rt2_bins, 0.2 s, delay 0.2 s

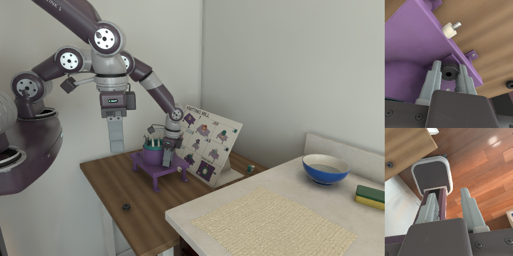R 330 -233 377, 0 0 -100, 1 -100 0, 36. L 516 185 109, -16 8 -98, -45 -89 0, 25. Base. Camera 345 -807 599, 26 91 -32, 96 -27 1

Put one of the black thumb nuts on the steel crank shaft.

0 128 128 128 128 128 128 156 128 128 128 127 128 63 254 128 128 128
